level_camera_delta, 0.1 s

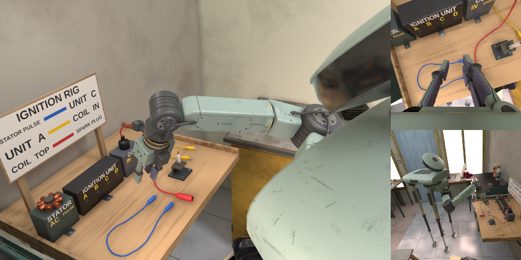R -169 522 699, -35 89 30, 74 6 68, 30. Camera 648, -3 49 87, 100 6 0

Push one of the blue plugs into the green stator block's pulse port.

R503513502489539510500
